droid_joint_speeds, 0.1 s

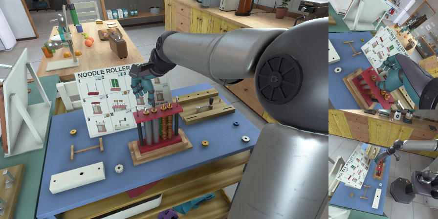R joints 35 17 35 90 13 41 -37, 589 9 271, 5 0 -100, 90 42 4, 43, tips 15 18 124, 21 77 125, 4 75 125, -12 74 122, -27 76 109. Torso joints 607. Base. Camera 42 121 645, 75 -25 -61, -34 -94 -3

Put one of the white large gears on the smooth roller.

[-0.03, -0.09, 0.17, 0.01, 0.17, 0.19, -0.15, 0.58, 0.000, 0.000, 0.000, 0.000, 0.000, 0.000, 0.000, 0.000, 0.000, 0.000, 0.000, 0.000, 0.000, 0.000, 0.000, 0.000, 0.000, 0.000, 0.00]
